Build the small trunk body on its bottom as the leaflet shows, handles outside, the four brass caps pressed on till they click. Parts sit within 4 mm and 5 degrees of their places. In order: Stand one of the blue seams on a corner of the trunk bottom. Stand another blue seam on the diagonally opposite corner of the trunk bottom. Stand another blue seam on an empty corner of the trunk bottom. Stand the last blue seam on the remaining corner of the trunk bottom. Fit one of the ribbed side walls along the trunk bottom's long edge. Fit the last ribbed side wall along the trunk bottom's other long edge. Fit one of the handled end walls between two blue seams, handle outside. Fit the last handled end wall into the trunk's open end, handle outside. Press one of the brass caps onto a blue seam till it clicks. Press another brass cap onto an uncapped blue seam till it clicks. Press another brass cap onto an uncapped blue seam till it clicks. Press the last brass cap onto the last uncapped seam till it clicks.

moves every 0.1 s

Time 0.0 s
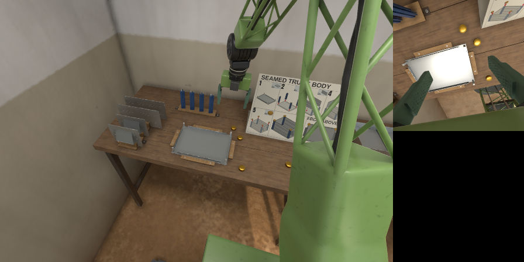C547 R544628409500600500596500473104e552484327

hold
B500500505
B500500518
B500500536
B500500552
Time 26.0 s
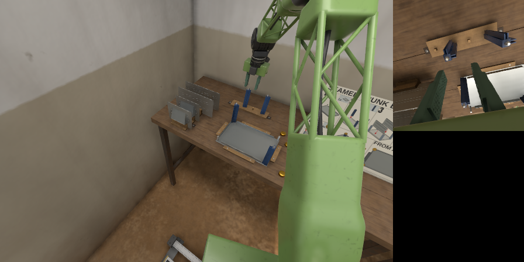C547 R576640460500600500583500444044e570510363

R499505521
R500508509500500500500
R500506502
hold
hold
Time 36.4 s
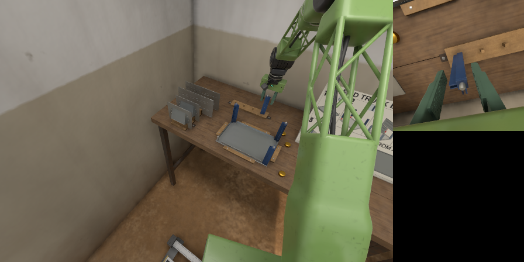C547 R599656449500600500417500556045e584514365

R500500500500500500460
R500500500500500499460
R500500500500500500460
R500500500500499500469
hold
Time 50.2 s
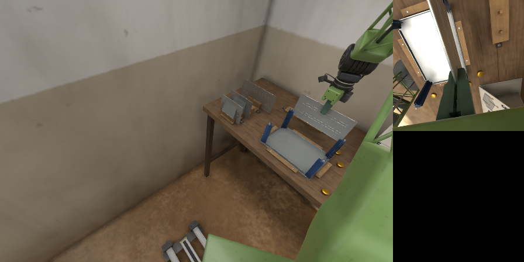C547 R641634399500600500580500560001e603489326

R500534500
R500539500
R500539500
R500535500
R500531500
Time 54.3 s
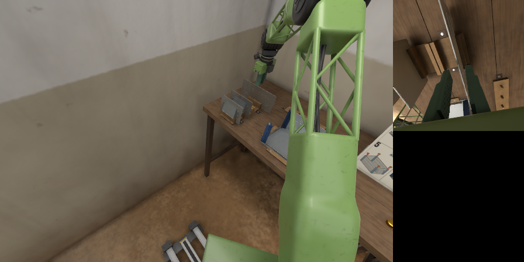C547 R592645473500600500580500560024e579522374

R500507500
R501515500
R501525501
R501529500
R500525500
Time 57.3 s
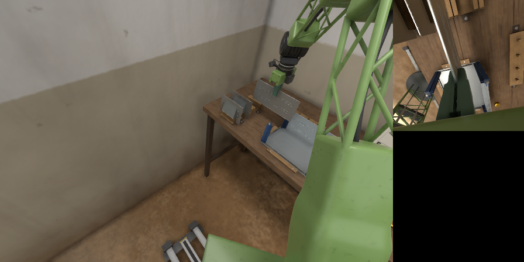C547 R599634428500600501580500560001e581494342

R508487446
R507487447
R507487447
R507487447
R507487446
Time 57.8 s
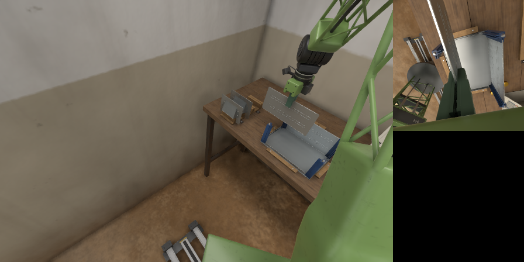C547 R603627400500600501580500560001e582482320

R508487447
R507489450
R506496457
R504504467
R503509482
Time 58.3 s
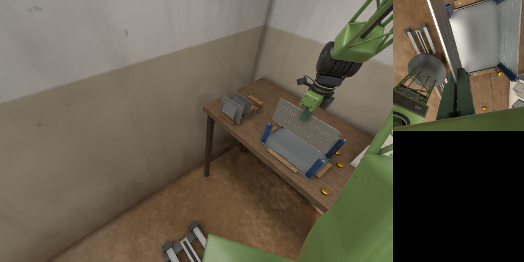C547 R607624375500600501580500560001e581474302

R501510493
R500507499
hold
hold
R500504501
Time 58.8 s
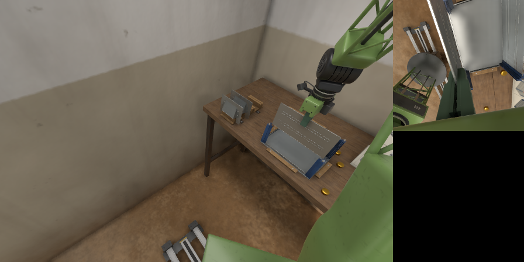C547 R607627373500600500580500560001e582475304

R500509501
R500510500
R500508500
hold
hold
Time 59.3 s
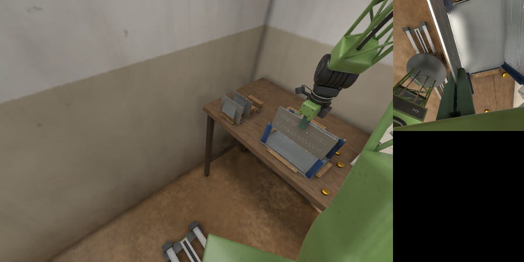C547 R607631373500600500580500560001e583476307

hold
hold
R500507500
R500515500
R500526501
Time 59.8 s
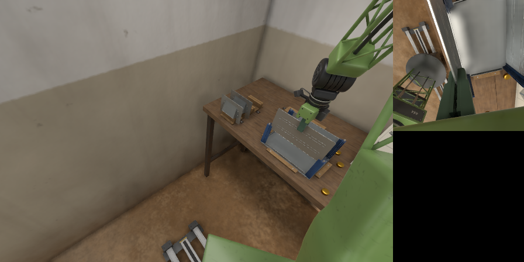C547 R607635373500600500580500560001e584477309

R500533500
R500538500
R500539499
R500536500
R500530500
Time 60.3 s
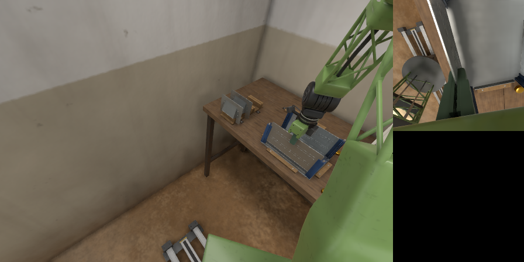C547 R607654373500600500580500560001e590486326

R500521500
R500513500
R500506499
hold
R500502500
hold
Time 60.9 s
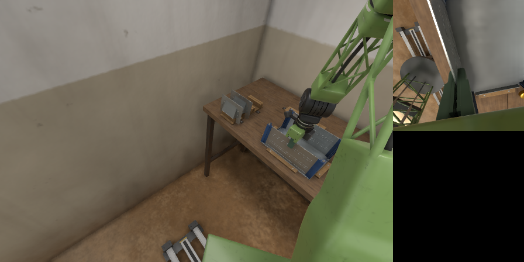C547 R607660374500600500580500560001e592490332

hold
R500502500500500500518
hold
hold
hold
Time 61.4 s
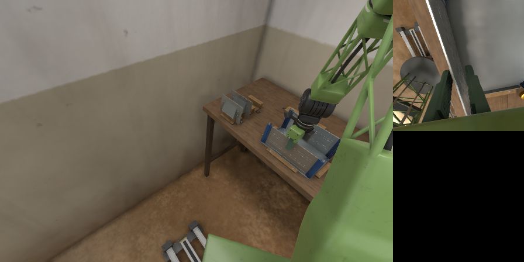C547 R607660373500600500580500560024e592490332

R500498500
R500493500
R500485500
R499472502
R496463507
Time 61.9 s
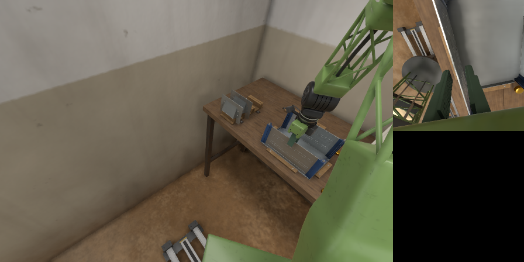C547 R607654374500600500580500560024e590486326

R488469522
R480484538
R476495547
R475497546
R475498547
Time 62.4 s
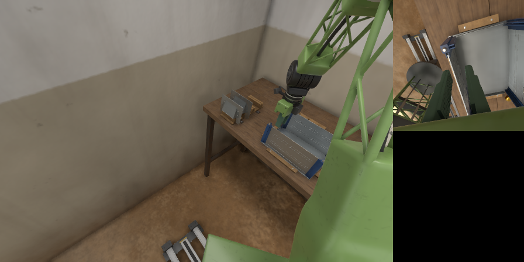C547 R595644395500600500580500560024e581486329

R475499547
R475499547
R475498547
R475499547
R475498547
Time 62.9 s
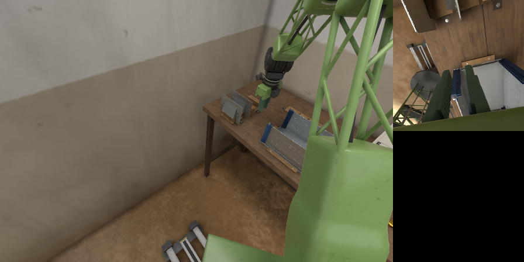C547 R581643420500600500580500560024e573493342

R475498547
R475499547
R475499546
R477499545
R480499539
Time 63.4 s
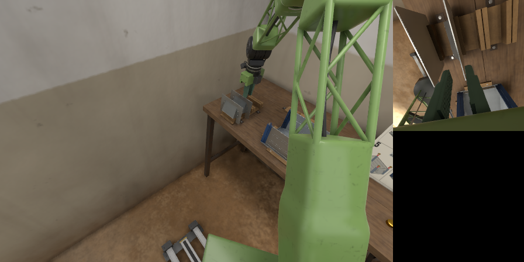C547 R568642445500600499580500560024e566503356

R484501531
R490504518
R495507509
R499505503
hold
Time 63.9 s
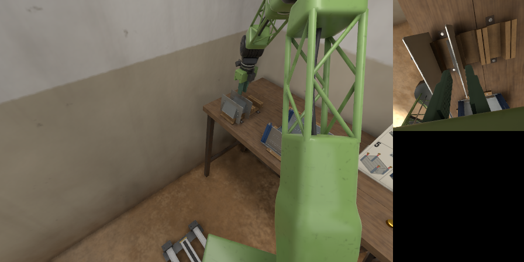C547 R564645452500600500580500560024e563508362

hold
hold
R501506499
R501512499
R502519500
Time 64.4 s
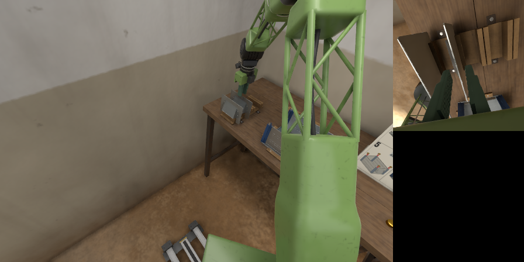C547 R565648452500600500580500560024e563509363

R501522500
R501518499
R500511499
R500505500
hold
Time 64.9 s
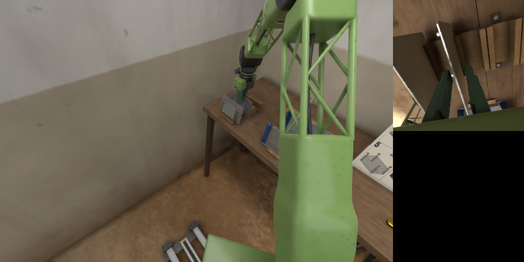C547 R565655451500600500580500560024e564513367

hold
hold
R500500500500500500476
hold
hold
hold
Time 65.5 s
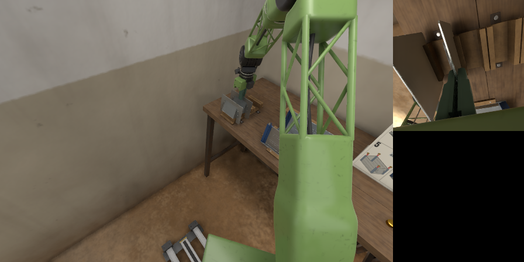C547 R565655451500600500580500560002e564513367

hold
hold
R500499500
R500493500
R500484500
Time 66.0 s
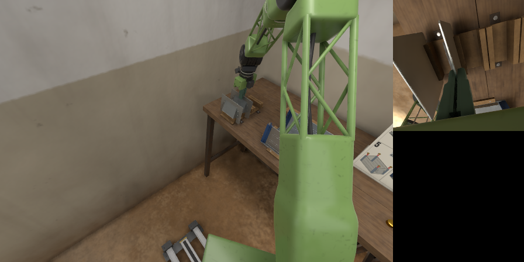C547 R565653451500600500580500560001e564512366

R501470499
R504460496500504500500
R514462485500517500500
R526472474500529500500
R532479468500536500500
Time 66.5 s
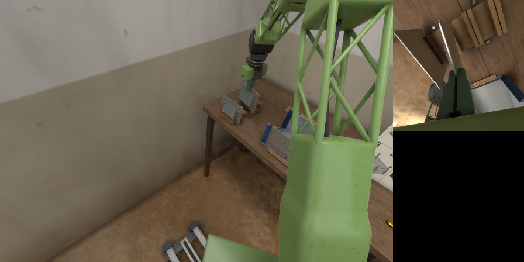C547 R573636444500600501594500534001e567502355

R533479466500537500500
R533480466499537500500
R533481466499537500500
R533481467499538500500
R532480467500538500500
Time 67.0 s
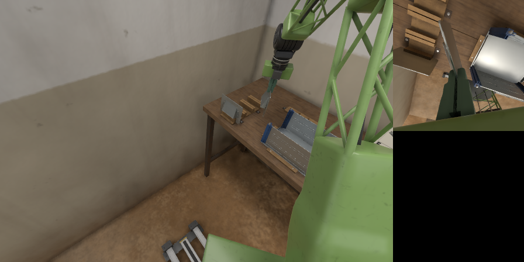C547 R591626426499600500593501464001e575491338

R532481467500537500500
R531483468499535499500
R527491474499530499500
R520500480500523500500
R512507489500513500500
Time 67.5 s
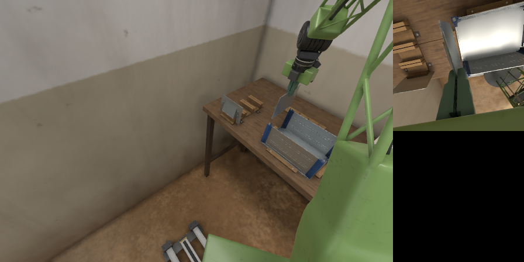C547 R604621412500600501561500421001e582484326

R504509495500505500500
R500507499
hold
R500499500
hold
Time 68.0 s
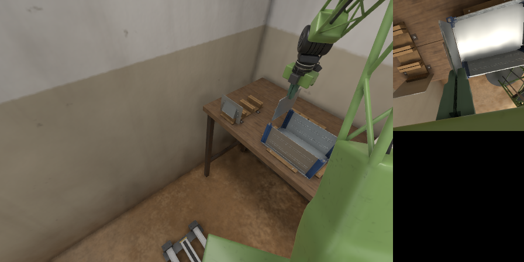C547 R605623411500600500560500420001e583485326

hold
hold
R500504500
R500509500
R500510500
R500508499
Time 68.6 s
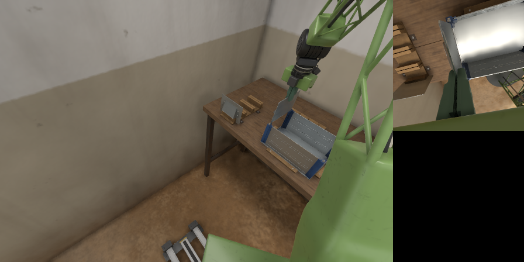C547 R605626411500600500560500420001e583486328

R500505499
R500502500
hold
hold
R500506500
R500514500
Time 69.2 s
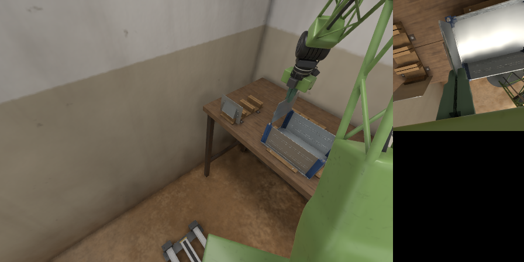C547 R605628411500600500560500420001e583486329

R500526500
R500534500
R500538500
R500539500
R500535500
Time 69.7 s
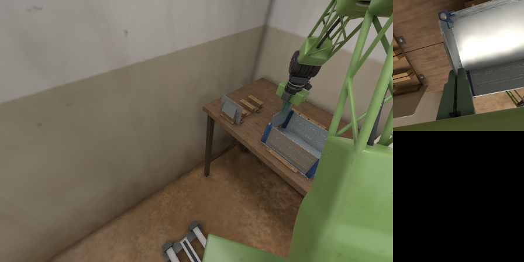C547 R605646411500600500560500420001e586494340

R500530499
R500521499
R500513500
R500506500
hold
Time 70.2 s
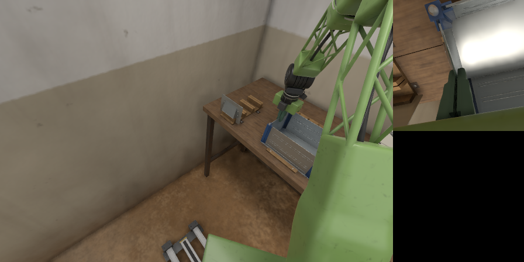C547 R605656411500600500560500420001e588499347

hold
R500502500500500500518
hold
hold
hold
hold
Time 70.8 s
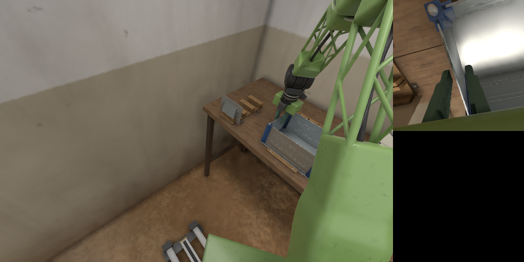C547 R605657411500600500560500420024e588499347

hold
R500496500
R500490500
R498480501500498500500
R494469503500495500500
R484466509500487500500
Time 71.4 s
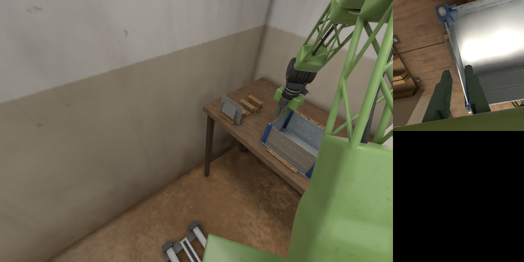C547 R604651411500600500562500421024e586495342

R471474516500476500500
R462487522499469500500
R458496524500466500500
R458502524500465500500
R457504524500465500500
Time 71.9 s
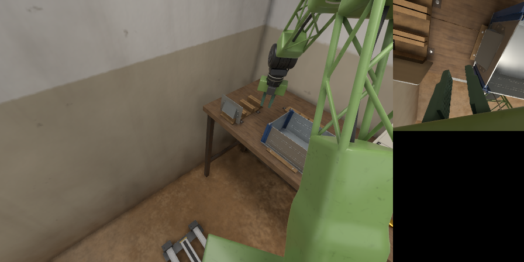C547 R584642422500600500594500467024e574494344

R457504524500465500500
R457504524500464500500
R458504524500465501500
R459504523500466501500
R463503521500469500500
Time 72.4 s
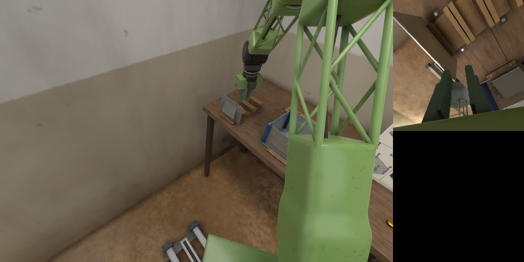C547 R562644435500600499595500531024e561500352

R469502518501474500500
R477502513500481501500
R485502508500488501500
R492501504500493500500
hold
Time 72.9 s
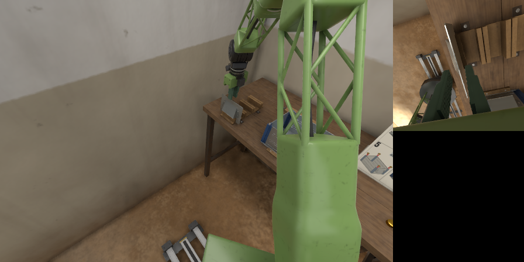C547 R550645441500600500580500560024e555503356

R500500501
hold
hold
R501505500
R502511499
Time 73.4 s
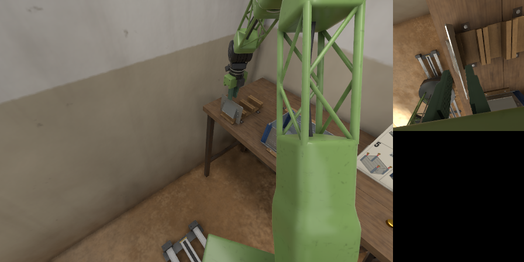C547 R550646441500600500580500560024e555504357

R502519499
R501522499
R501519500
R501511500
R500504500
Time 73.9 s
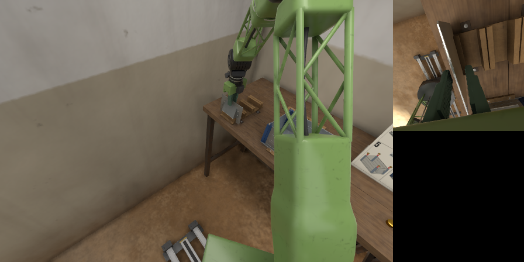C547 R551655441500600500580500560024e555508361

hold
hold
hold
R500500500501500500476
hold
R500500500500500500500
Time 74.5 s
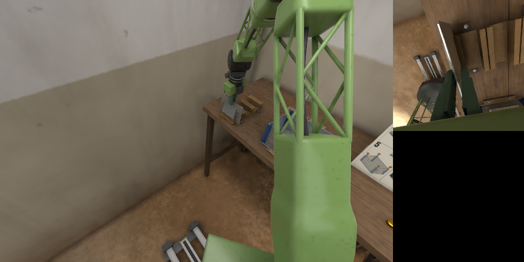C547 R551655441500600500580500560004e555508361

hold
hold
hold
R500496500
R500489500
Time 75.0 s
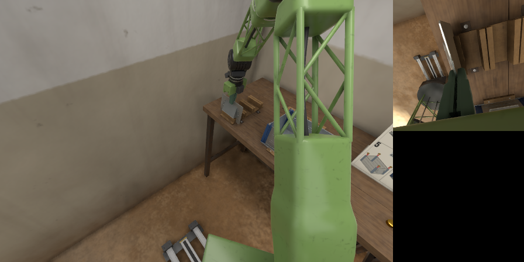C547 R551654441500600500580500560001e555508361

R500476500
R500461500
R502451498500499500500
R505447495500497500500
R512452487500491500500
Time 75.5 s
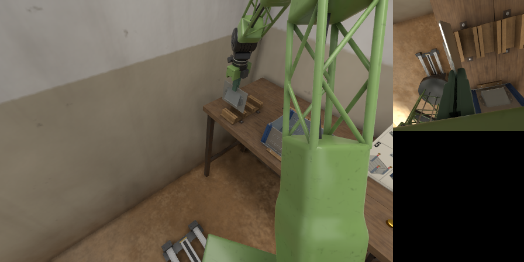C547 R553631439500600500578500563001e556498349

R523462476500482500500
R532476468500475500500
R536488463499472500500
R538495461499470500500
R539497460500470500500
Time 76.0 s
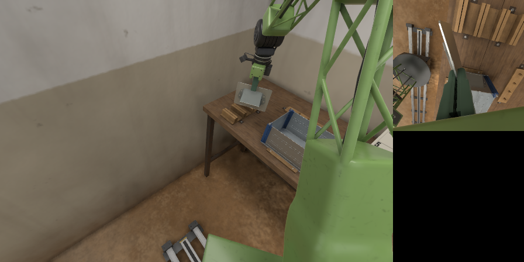C547 R568622423500600500544500590001e565487333

R539497460500470500500
R538497460500470499500
R538497461500470499500
R538497460499469500500
R539497460499469500500
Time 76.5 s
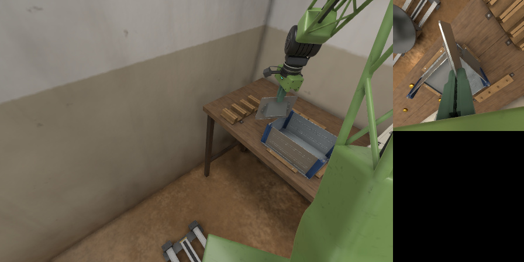C547 R589621402499600500489500599001e574480318

R539497461500470499500
R538497460500470499500
R538497461500470500500
R536498464499472500500
R530498469499476499500
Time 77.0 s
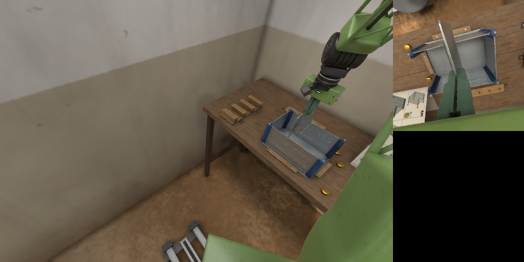C547 R612619380499600500435499576001e582475304

R521502478500483499500
R512506488500491500500
R505507496500496500500
hold
hold
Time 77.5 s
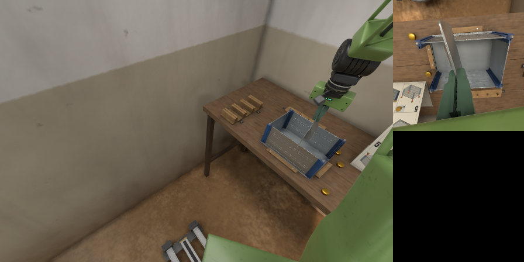C547 R616621375500600501426500567001e585474301

hold
hold
B500500495
B500500481
B500500463
B500500449
